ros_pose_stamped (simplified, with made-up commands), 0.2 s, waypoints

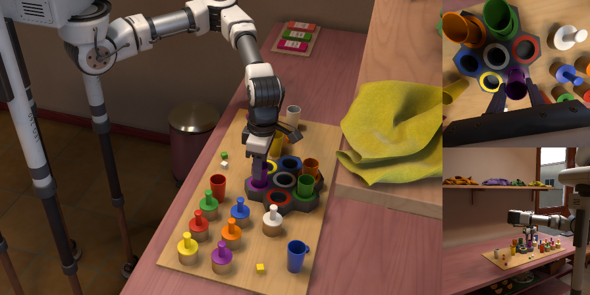R 694 -42 90, 0 0 -100, 0 -100 0, 40. Base. Camera 895 -938 888, -25 74 -62, 95 32 0
pose: {position: {x: 0.6945, y: -0.0419, z: 0.0900}, orientation: {x: -1.000, y: -0.001, z: -0.001, w: 0.001}}
gripper: {position: 0.0395}
base: {forward: 0.0000, left: 0.0000, turn_left: 0.000}

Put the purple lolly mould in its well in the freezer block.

pose: {position: {x: 0.6943, y: -0.0421, z: 0.0759}, orientation: {x: -1.000, y: -0.001, z: -0.003, w: 0.001}}
gripper: {position: 0.0369}
base: {forward: -0.0001, left: 0.0000, turn_left: 0.000}
